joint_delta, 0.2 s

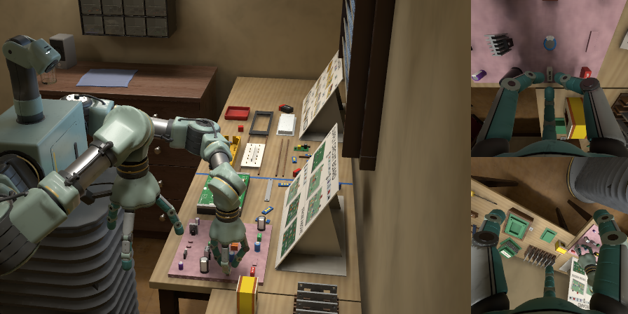R joints 119 60 -84 112 -123 146 89, 386 -320 318, 0 0 -100, 0 100 0, 142, tips 0 -82 147, 71 41 147, -71 41 147. L joints 80 9 -88 82 -134 108 68, 515 -15 33, 0 -1 -100, 87 50 0, 20, tips 0 18 147, 15 -9 147, -15 -9 146. Torso joints 296. Base. Camera 708 -1236 984, -12 88 -46, 99 14 0

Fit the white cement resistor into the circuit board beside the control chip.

L489499497495494490502501t500500500i500500500m500500500 B500500500
